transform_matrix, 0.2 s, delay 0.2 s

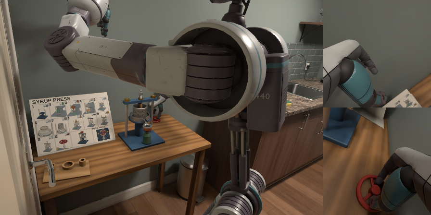R 702 -529 25, 1 0 -100, 58 81 1, 19, tips 21 30 153, 23 85 154, 9 55 93. L 780 -121 626, 0 -1 -100, -86 51 0, 31, tips 22 -22 153, 22 -94 155, 8 -54 93. Base. Camera -184 685 705, 52 -77 -37, -80 -59 8
right matrix: -0.811 0.584 0.007 0.702 0.584 0.812 0.002 -0.529 -0.004 0.006 -1.000 0.025; gripper: 0.019; thumb: 0.021 0.030 0.153; index: 0.023 0.085 0.154; middle: 0.009 0.055 0.093
left matrix: -0.509 -0.861 0.001 0.780 -0.861 0.509 -0.008 -0.121 0.006 -0.005 -1.000 0.626; gripper: 0.031; thumb: 0.022 -0.022 0.153; index: 0.022 -0.094 0.155; middle: 0.008 -0.054 0.093
base: 0.000 0.000 0.000

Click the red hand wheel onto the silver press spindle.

right matrix: -0.812 0.584 0.006 0.702 0.584 0.812 0.001 -0.529 -0.004 0.004 -1.000 0.024; gripper: 0.011; thumb: 0.021 0.036 0.153; index: 0.023 0.082 0.155
left matrix: -0.509 -0.861 0.001 0.780 -0.861 0.509 -0.007 -0.121 0.006 -0.005 -1.000 0.626; middle: 0.008 -0.054 0.092
